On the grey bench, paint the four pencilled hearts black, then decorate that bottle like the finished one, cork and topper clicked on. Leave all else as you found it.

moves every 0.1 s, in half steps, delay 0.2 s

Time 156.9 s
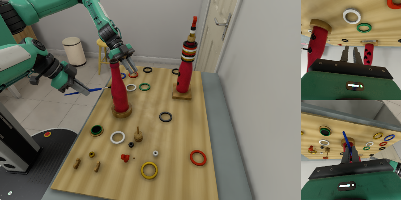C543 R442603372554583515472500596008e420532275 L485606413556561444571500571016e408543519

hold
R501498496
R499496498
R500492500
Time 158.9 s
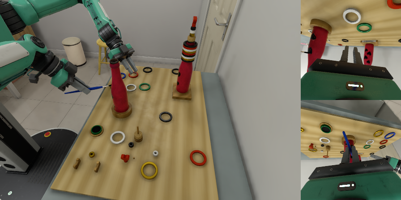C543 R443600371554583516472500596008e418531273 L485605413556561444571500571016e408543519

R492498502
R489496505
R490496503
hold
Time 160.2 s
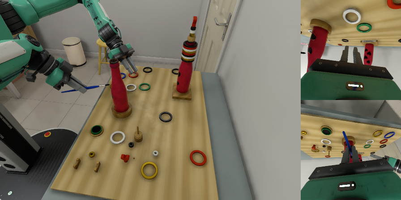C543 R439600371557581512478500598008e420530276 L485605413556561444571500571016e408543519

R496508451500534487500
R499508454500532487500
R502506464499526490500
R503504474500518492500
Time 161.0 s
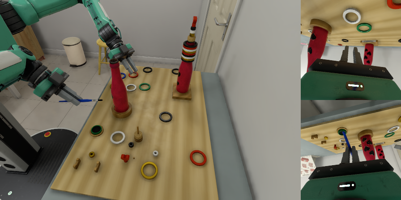C543 R438603357569572490515500599008e422532279 L485605413556561444571500571016e408543519

R498498499
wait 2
R504508484501502502500 L487502500504496505504
R511518466 L473506502506490513510
R518528442501500504500 L457510504510484520500e504482493
R522534427502498506500 L445512506512480526507e505478490
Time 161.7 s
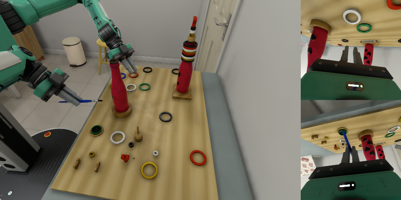C543 R439604355568573489516500599008e420533275 L483606413555564446569501572026e408543519

R525536417502498508500 L440514508512480528500e507476488
R528536412500500508500 L438516508513478530507e511480486
R529534410500500508500 L438518508515478529500e515480481
R529534410502498508500 L438518508515478529507
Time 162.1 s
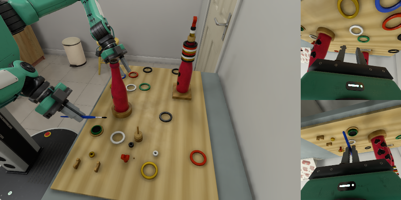C543 R444611340565576490515500599008e409538256 L472609415549577459557506582040e408538518

R527532408502498508500 L436518509515478529500
R526530413500500506500e437514444 L435516507513478530507
R524530426500500506500e450510459 L435516507513478530500
R517528447e467512474 L438518508513478530506
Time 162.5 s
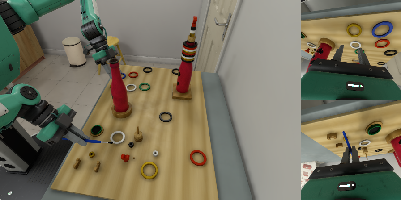C543 R451619320560580492514500599008e394542241 L459613417537590476541508591054e411535514

R507528469501500502500 L436518509515478529500
R502530487 L436516509515478529507
R499524498 L435516507513480530500
R498514501 L439516506512480528503
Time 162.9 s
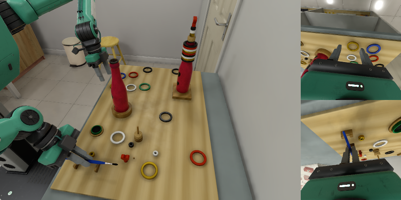C543 R454626310558581492514500599008e389545237 L446617418520598490524505597067e415532509

R498506501 L451512504511484522500e517496480
R498502501500500500512 L464506505506488515500e509494487
L480502502502494508500
R498498501 L492500500501498504500
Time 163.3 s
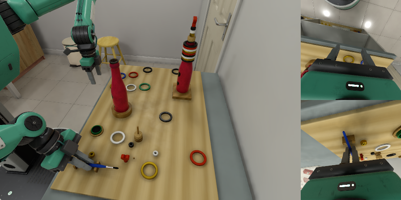C543 R454629310558581492514500599009e389546237 L434620419502600499510500599070e418531505

hold
R498494501
R498478501501500502500
R494458500501500504509
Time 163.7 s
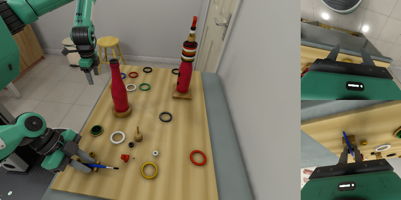C543 R454629310558581492514500599020e389546237 L433621420500600500508500600070e419531505

R477438501502500512500
R461424503502500522509e475448495
R449414503504500528500e470442497
R440410503503500530510
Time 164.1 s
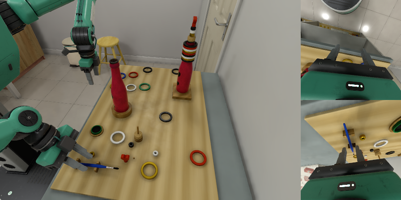C543 R451619310552585493514500599038e385539235 L433621419500600500508500600070e418531505

R436406502503500532500
R434406501505500532509
R434406501505500532500
R434406501503500532509e475466499
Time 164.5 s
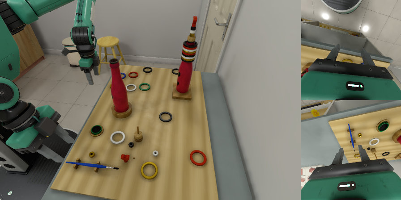C543 R439600311533594496514500599057e376529233 L433621420500600500508500600070e418531505

R435408501503500532500e478462504
R440412501503500530504
R451428502503500524500
R465446500503500518500
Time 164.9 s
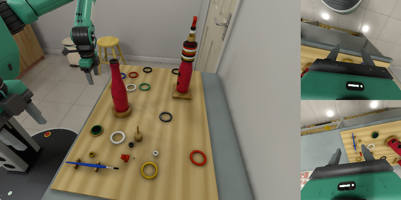C543 R426581311511599499514500599070e371522233 L433621419500600500508500600070e419531505

R481472499501500510500
hold
hold
hold
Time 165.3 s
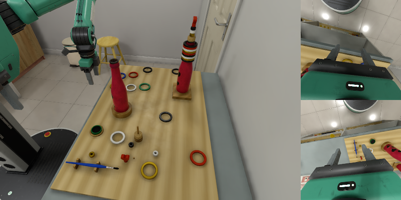C543 R420572311500600500513500599070e369521233 L433621419500600500508500600070e419531505

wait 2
R499498502 L499500502
hold
L499500502
hold
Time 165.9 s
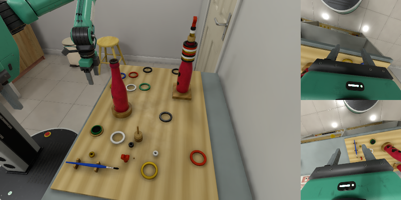C543 R420572311500600500513500599070e370520233 L433621420500600500508500600070e418532505

hold
B501500500
B508500500
B521500500
B535500500
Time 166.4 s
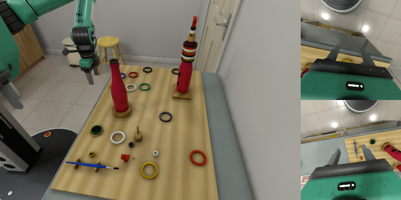C543 R420572311500600500513500599070e370520233 L433621420500600500508500600070e418532505

B544500500
R504502501 B547500500
B542500500
B530500499
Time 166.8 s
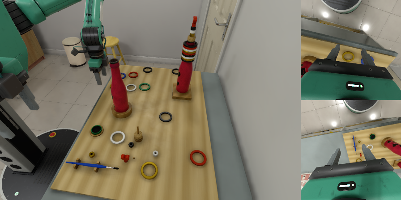C543 R436572310500600500513500599070e388521232 L449621419500600500508500600070e437532503

B515500499
hold
hold
hold
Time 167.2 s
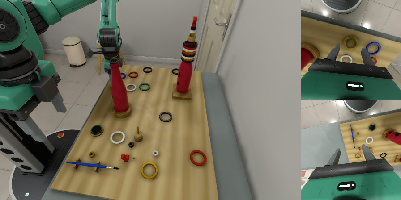C543 R447572309500600500514500599070e396520231 L460621417499600500508500600070e445531503

hold
hold
hold
hold
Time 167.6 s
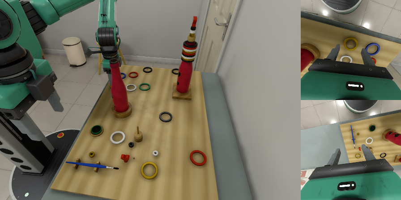C543 R446572309500600500514500599070e396520231 L459621418500600500508500600070e445532503

hold
hold
hold
R512508511500502500500
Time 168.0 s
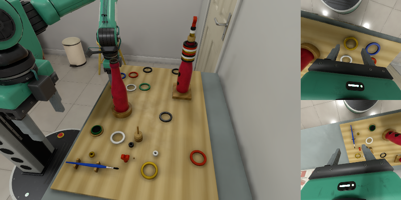C543 R446572309500600500514500599070e396520231 L459621418500600500508500600070e445532503

R527516521
R546528534500504500500
R559536545500508500500
R568542553500508500500e576488550
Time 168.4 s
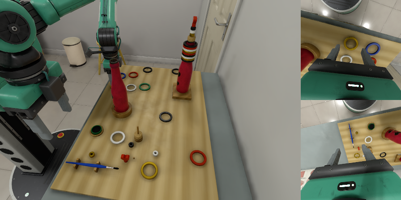C543 R452575312500600500515500599070e402519234 L459621417500600500508500600070e445532503

R569544555499508498500e575488557
R571544556499508498500
R571544556501508498500
R570546554502508499500
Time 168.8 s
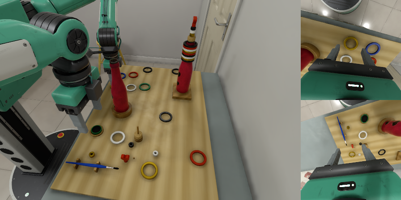C543 R465584322500600499521501598070e414518243 L459621418500600500508500600070e445532503

R569546555502508499500
R569546557499508498500
R569546557499508498500e563518571
R569546555501508498500e556520569
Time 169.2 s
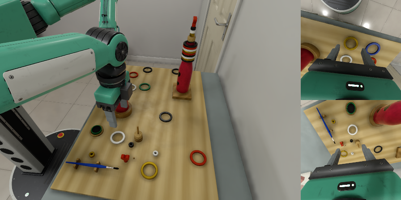C543 R480594334499600500526500596070e430520256 L459621418500600500508500600070e445532503

R569544555501508498500
R569546557501508498500
R569546557500508500500
R569546555500508500500
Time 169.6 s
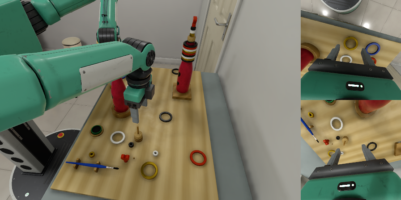C543 R496604346500600500532500595070e442525270 L459621418500600500508500600070e445532503

R567546557501508498500
R565546556501508498500
R559542551501506498500
R546532541501506498500
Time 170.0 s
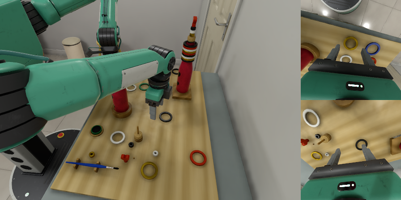C543 R510615358499600500538500593070e452534287 L459621418500600500508500600070e445531503

R531520528
R516508512499502498500
hold
hold
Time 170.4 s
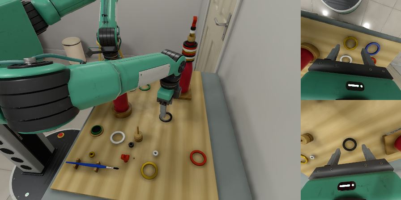C543 R519622366500600500541500591070e457542300 L459621418500600500508500600070e445531503

hold
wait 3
R499498496
hold
hold
